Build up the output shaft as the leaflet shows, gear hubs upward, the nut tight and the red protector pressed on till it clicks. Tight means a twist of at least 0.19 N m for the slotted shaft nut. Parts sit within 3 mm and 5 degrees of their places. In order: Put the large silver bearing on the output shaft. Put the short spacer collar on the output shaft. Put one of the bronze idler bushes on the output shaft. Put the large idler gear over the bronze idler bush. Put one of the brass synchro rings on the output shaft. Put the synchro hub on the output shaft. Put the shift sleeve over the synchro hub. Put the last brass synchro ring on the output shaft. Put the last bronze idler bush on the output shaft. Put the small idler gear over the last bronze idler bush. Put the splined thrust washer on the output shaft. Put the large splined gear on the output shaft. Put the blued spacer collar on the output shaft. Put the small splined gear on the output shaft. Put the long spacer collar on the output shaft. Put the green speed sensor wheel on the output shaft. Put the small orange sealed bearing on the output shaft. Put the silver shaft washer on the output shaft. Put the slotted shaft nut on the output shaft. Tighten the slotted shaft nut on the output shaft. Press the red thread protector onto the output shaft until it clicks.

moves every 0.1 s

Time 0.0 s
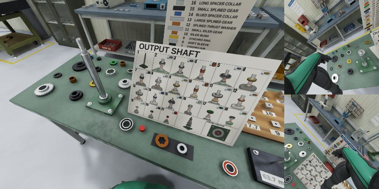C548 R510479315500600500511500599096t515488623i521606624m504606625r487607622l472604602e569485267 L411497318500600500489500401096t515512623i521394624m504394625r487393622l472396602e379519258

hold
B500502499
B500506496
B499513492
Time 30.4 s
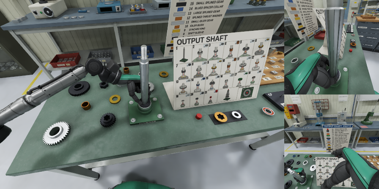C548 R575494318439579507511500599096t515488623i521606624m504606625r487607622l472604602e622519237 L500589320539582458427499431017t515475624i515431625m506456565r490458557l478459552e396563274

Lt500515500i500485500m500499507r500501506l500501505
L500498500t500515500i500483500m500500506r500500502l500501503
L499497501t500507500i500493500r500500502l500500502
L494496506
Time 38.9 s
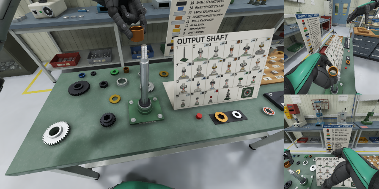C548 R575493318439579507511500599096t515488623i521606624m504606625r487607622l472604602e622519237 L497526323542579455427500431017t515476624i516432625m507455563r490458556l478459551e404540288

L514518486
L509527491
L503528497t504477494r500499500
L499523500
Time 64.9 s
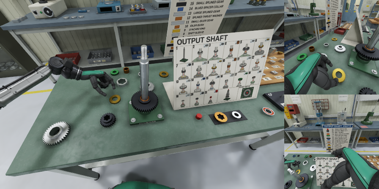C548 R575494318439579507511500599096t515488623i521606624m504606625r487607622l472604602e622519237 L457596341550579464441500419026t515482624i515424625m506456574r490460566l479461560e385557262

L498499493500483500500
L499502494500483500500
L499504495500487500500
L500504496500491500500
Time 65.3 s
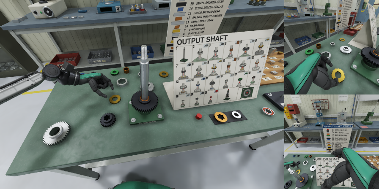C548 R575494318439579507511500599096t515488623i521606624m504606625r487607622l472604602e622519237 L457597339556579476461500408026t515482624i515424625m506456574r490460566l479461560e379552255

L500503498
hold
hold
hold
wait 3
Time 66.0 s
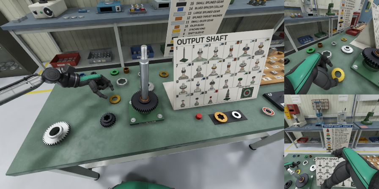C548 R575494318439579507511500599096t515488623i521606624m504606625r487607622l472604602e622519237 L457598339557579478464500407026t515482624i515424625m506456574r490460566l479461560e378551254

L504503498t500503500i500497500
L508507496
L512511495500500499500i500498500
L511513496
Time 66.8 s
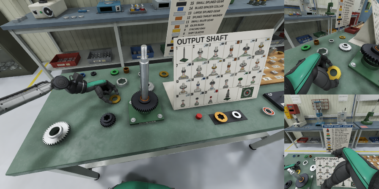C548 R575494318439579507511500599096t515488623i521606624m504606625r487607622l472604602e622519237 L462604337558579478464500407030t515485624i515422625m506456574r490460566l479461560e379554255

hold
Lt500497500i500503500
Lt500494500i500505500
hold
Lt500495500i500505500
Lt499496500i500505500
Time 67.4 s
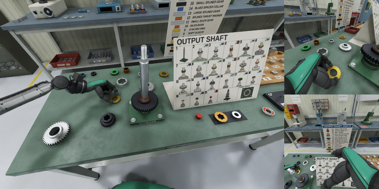C548 R575494318439579507511500599096t515488623i521606624m504606625r487607622l472604602e622519237 L462604337558579478464501407022t516479624i515426626m506456574r490460566l479461560e379554255

Lt499496500i499500500
Lt499498499i500504499
Lt500491498i501510498m500500498r500500498l500500498
Lt501485496i502517496m500500497r500500497
Lt501483496i502518496m500500497r500500497l501500497
L500495499m500500497r500500497
L500487499m500500497r500500497l501499498
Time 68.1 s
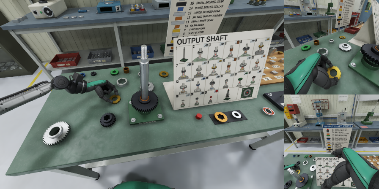C548 R575494318439579507511500599096t515488623i521606624m504606625r487607622l472604602e622519237 L462604337558579478464500407022t516479624i515426625m506456571r490460563l479460557e379553255

L502474500t501485497i502516497m500500497r500500497l500500498
L506462498t500491498i501510498m500500497r500500497l500500498
L511453496500502500500i501509498m500500497l500500498
L516449494500503500500t500490498i501511498m500500497r500499497l500499498
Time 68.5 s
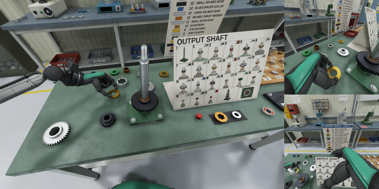C548 R575493318439579507511500599096t515488623i521606624m504606625r487607622l472604602e622519237 L464590336557579478463501407023t515479624i515427625m506456567r490460559l479460554e378550255

L519448492500504500500t501487498i501512498m500500497l500499498
L521448492500504500500t501486497i501514497m500499498l500499498
L521448491499504500500t501484497i501516497m500499498r499499499
L522448491499504500500t501482496i502518496l500499499e508495518
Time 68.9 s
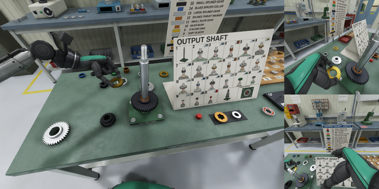C548 R575494318439579507511500599096t515488623i521606624m504606625r487607622l472604602e622519237 L472570333556579474458500409023t515479624i515427625m506455563r490459557l478459552e380548259

L521448492500504500500r500499499e510493521
L521448492500504499500r500498499
L521449492500504499500
L521448492500504499500
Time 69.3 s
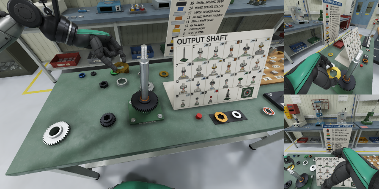C548 R575494318439579507511500599096t515488623i521606624m504606625r487607622l472604602e622519237 L480549329555579471453500411023t515479624i515427626m506455563r490457556l478458551e385545268

L521450492500503500500
L520452492500503500500
L516460493500503500500
L512471495
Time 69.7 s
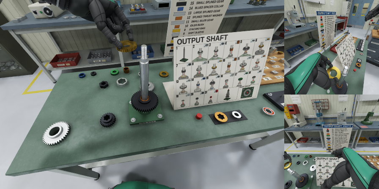C548 R575494318439579507511500599096t515488623i521606624m504606625r487607622l472604602e622519237 L488530326553579469449500414023t515479624i515427626m506455563r490457556l478458551e393541279

L507483497
L502492499500501499500
hold
hold
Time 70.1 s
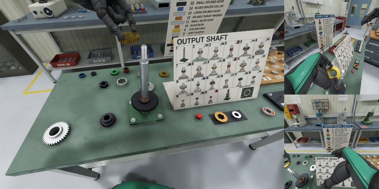C548 R575494318439579507511500599096t515488623i521606624m504606625r487607622l472604602e622519237 L490525325553578468448500414023t515479624i515427626m506455563r490457556l478458551e395540281

hold
hold
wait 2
L508499496
L516500491499500500500
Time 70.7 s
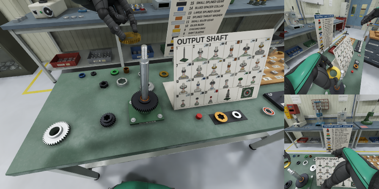C548 R575493318439579507511500599096t515488623i521606624m504606625r487607622l472604602e622519237 L492525324553578468448500414023t514479624i515427626m506455563r490457556l478458551e395540281

L524501487e507497506
L524505487499500499500e506498505
L517517490499500499500
L507531495
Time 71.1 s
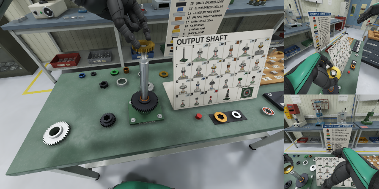C548 R575494318439579507511500599096t515488623i521606624m504606625r487607622l472604602e622519237 L500530320554578467448499414023t514479624i515427626m506455563r490457556l478458551e397540283

L501530499
L499522500
L500514500
L500511500
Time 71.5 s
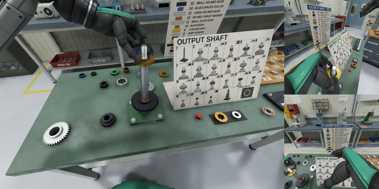C548 R575494318439579507511500599096t515488623i521606624m504606625r487607622l472604602e622519237 L500539320554577467448499414023t514479624i515427626m506455563r490457556l478458551e395544280

L500513500
L500518500
L500529499
L500539500
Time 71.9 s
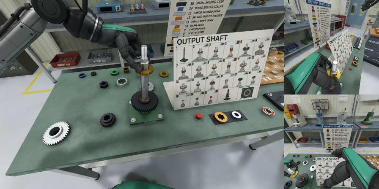C548 R575494318439579507511500599096t515488623i521606624m504606625r487607622l472604602e622519237 L500549320554577467448499414023t514479624i515427626m506455563r490457556l478458551e393547278

L500547500
L499549500e491512486
L499550500
L499546499
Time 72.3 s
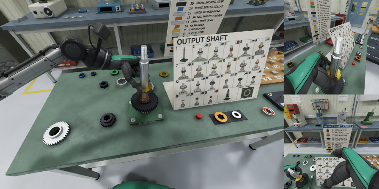C548 R575494318439579507511500599096t515488623i521606624m504606625r487607622l472604602e622519237 L500569320554577466448499414023t515479624i515427626m506455563r490457556l478458551e390553273

L500538499
L500527500
L500518500
L499511500
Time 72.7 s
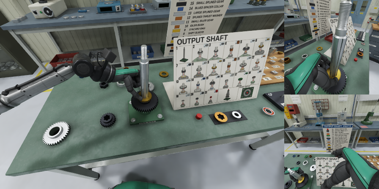C548 R575494318439579507511500599096t515488623i521606624m504606625r487607622l472604602e622519237 L500580320554577466448499415023t514479624i515427626m506455563r490457556l478458551e389557270

L500505500
hold
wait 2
Lt501485497i502514497m500500501r500500501
L500501499t500497499i501502499m500501505r500501502l500500502
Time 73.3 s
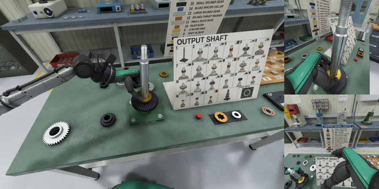C548 R575494318439579507511500599096t515488623i521606624m504606625r487607622l472604602e622519237 L500580320554577467448499414023t515479625i515427626m506455563r490457556l478458551e390557270

L500500499t500511500i500489500m500501509r500502505l501503505
Lt499516500i499484500m500499508r500502508l501503507
L500499500t499516500i499484500m500500506
L499498501t500508500i500493500r500501505l500500504
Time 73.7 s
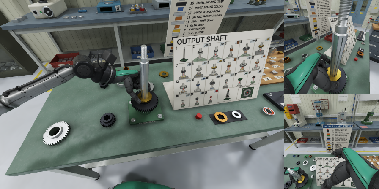C548 R575494318439579507511500599096t515488623i521606624m504606625r487607622l472604602e622519237 L500580320554577467448499414044t515493625i515412626m506456572r490459564l479461558e389557270

L492497504t500502500m500501502r500500502
L484496509i500501500r500500501l500500501
L473495516500498500500
L465494522500497500500t500498500
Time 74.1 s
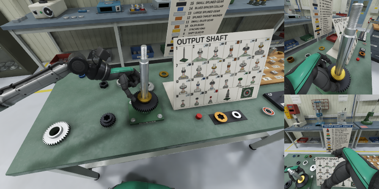C548 R575494318439579507511500599096t515488623i521606624m504606625r487607622l472604602e622519237 L494579324554577467449499414046t515495625i515411626m506457574r490460566l479461560e387556268

L458499527500495501500t500497500i500502500
L455505529500492501500t500492500i500507500m500500498r500500498l500500498
L454510530500491501500t501500500i501500500m499500500r500500501l501500500
L455510530501490500500t500495500i500505500m500500499r500500499l500500499e491492489
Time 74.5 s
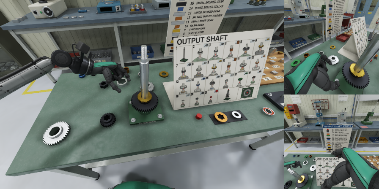C548 R575494318439579507511500599096t515488623i521606624m504606625r487607622l472604602e622519237 L476580335557578473458499409039t515490625i515416626m506457573r490460565l479461559e383553262

L455511531501490500500t500502500i500499500m500500501r500500501l500500501e493493491
L454511531501490501500t499500500i500501500
L454511531500490501500t500501500
L455511530500490501500t500499500i500501500
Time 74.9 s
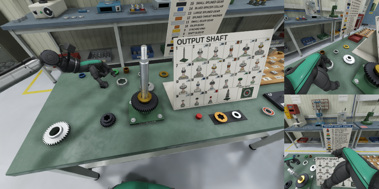C548 R575494318439579507511500599096t515488623i521606624m504606625r487607622l472604602e622519237 L458585349559578481471499404039t515491625i515416626m506457574r490460566l478461560e381551260

L456512529500490501500t500496500i500504500l500500499
L459513528501490501500t500499500i500501500l501500500
L464519524501491501500t500497500i500503500
L472524519501493500500t500501500i500499500
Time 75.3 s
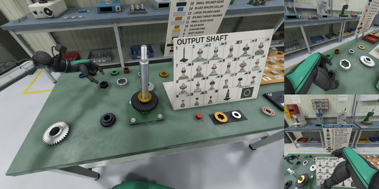C548 R575494318439579507511500599096t515488623i521606624m504606625r487607622l472604602e622519237 L441591360561579490484499401036t515488625i515418626m506457574r490460566l479461560e382553260

L483524512500496500500
L492519506
L498512501
hold
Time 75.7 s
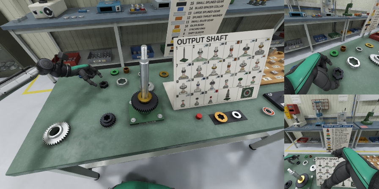C548 R575494318439579507511500599096t515488623i521606624m504606625r487607622l472604602e622519237 L437599364561579491487499401037t515489625i515418626m506457574r490460566l479461560e383556261

hold
hold
hold
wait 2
L505502499t500503500i500497500
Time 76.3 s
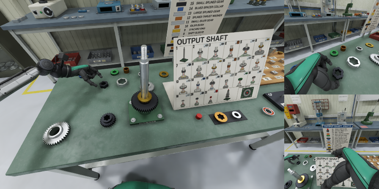C548 R575494318439579507511500599096t515488623i521606624m504606625r487607622l472604602e622519237 L437599364561579492487499401037t515489625i515417626m506457574r490460566l479461560e383556261

L509505499
L513510498500499500500t500502500
L513512498e501501501
L510513498
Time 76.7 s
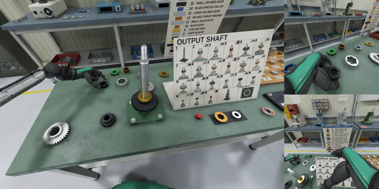C548 R575494318439579507511500599096t515488623i521606624m504606625r487607622l472604602e622519237 L442603363561579492488499401041t515492625i515415626m506457574r490460566l479461560e384557262

L504510499501500500500
L501506500
L500502500
hold
Lt500498500i500501500
Lt500496500i500504500
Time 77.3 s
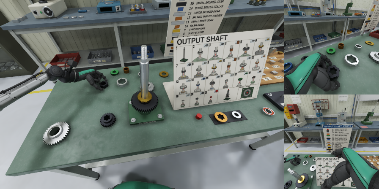C548 R575494318439579507511500599096t515488623i521606624m504606625r487607622l472604602e622519237 L442605363561579493488500401040t515491625i515415626m506457574r490460566l479461560e384557262

Lt500496500
Lt500497500i500504500
Lt500497500i500504500
Lt500497500i500505500
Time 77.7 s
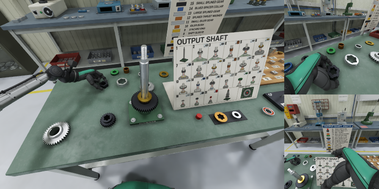C548 R575494318439579507511500599096t515488623i521606624m504606625r487607622l472604602e622519237 L442605363561579493488500401034t515487625i515420626m506457574r490460566l479461560e384557262

Lt500497500i500505500
Lt500496500i500506500
Lt501496500i500506500
Lt500496500i499503500
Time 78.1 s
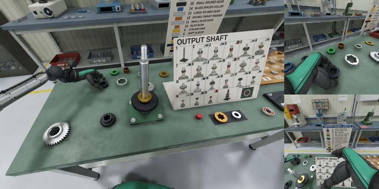C548 R575494318439579507511500599096t515488623i521606624m504606625r487607622l472604602e622519237 L442605363561579493488500401026t515483625i515426626m506457574r490460566l479461560e384557262

Lt500496500i500500499
Lt500496499i500506499
Lt501485497i502517496m500500498r500500498l500500498
Lt502476493i504527492m500500497r500500497l500500497
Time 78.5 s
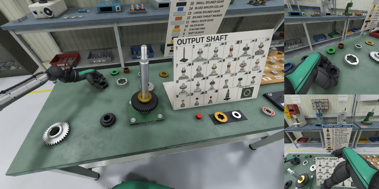C548 R575494318439579507511500599096t515488623i521606624m504606625r487607622l472604602e622519237 L442605363561579493488500401023t515481624i515428625m506457574r490460566l479461559e384557262

Lt502472492i504529490m500500497r500500497
Lm500500497r500500497l501500497
Lm500500497r500500497
Lt503472492m500500497r500500497l501499498
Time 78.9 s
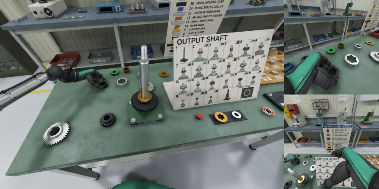C548 R575494318439579507511500599096t515488623i521606624m504606625r487607622l472604602e622519237 L442605363561579493488500401022t515480624i514429625m506457569r490460562l479461555e384557262

Lm500500497r500500497l500500498
hold
L500494500m500500497r500499497l500500498
L500485499
L504472497500502500500
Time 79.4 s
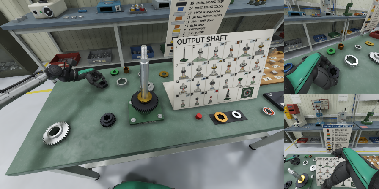C548 R575494318439579507511500599096t515488623i521606624m504606625r487607622l472604602e622519237 L442603363561579493488500401022t515480624i514429625m506457565r491459557l479460552e384557261

L510460493500505500500m500499498r499499499l500499499
L518454489500508500500
L526454483500511500500
L532455480500513500500t502472492m500499499r500499499l500499499
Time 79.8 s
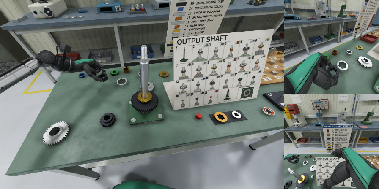C548 R575494318439579507511500599096t515488623i521606624m504606625r487607622l472604602e622519237 L449587358560579487478500402022t515480624i514429625m506456563r490459557l479459552e383552262

L534455479500514500500
L534456479499515500500e506492513
L533456479499515500500
L533455479500515499500
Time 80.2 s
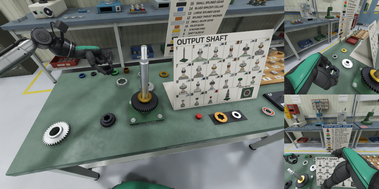C548 R575494318439579507511500599096t515488623i521606624m504606625r487607622l472604602e622519237 L462569349555579475459500409023t515480624i514429625m506455562r490458556l478459551e385549267

L534456478500514499500
L534456478500514500500
L533455479500514500500
L533455479500514499500
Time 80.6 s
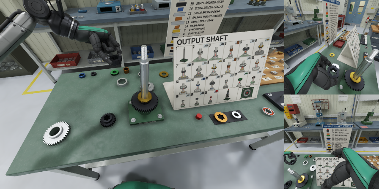C548 R575494318439579507511500599096t515488623i521606624m504606625r487607622l472604602e622519237 L476551340550579465442500419023t515480624i514429625m506455562r490458556l478459551e390547275

L534456479499514499500e522488525
L533457480499514500500e524484525
L531458480500514500500
L526464483500512500500
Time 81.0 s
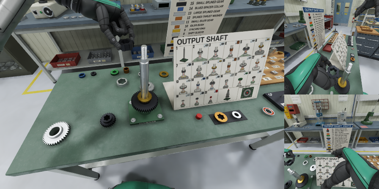C548 R575494318439579507511500599096t515488623i521606624m504606625r487607622l472604602e622519237 L489533331542579455427500431023t515480624i514429625m506455562r490458556l478459551e400541285

L519474487500508500500
L511485493500504499500
L505493497500502499500
hold
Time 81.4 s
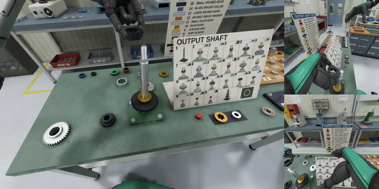C548 R575494318439579507511500599096t515488623i521606624m504606625r487607622l472604602e622519237 L494526328538579452422500438023t515480624i514429625m506455562r490458556l478459551e406538289

hold
hold
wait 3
L505500493
L511500487500501500500
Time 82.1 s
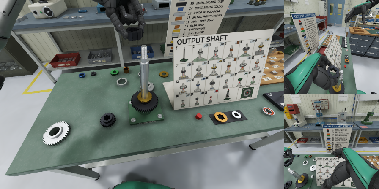C548 R575494318439579507511500599096t515488623i521606624m504606625r487607622l472604602e622519237 L495526327538579452422500438023t514480624i514429625m506455562r490458556l478459551e406539289

L516503481500502500500
L516509480500503500500
L511521487
L504530495
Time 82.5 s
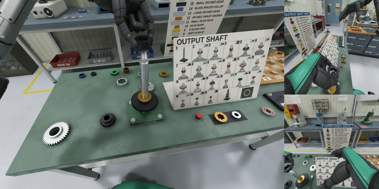C548 R575494318439579507511500599096t515488623i521606624m504606625r487607622l472604602e622519237 L500531320537579451420500440023t515480624i514429625m506455562r490458556l478459551e405541289

L500528500
L499520500
L500512499
L500511499
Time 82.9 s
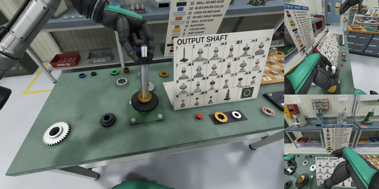C548 R575494318439579507511500599096t515488623i521606624m504606625r487607622l472604602e622519237 L501540320537579451420500440023t514480624i514429625m506455562r490458556l478459551e404546287

L500512500500500501500e496502497
L500517500e495504496
L499527500e494509493
L500538500e493515490
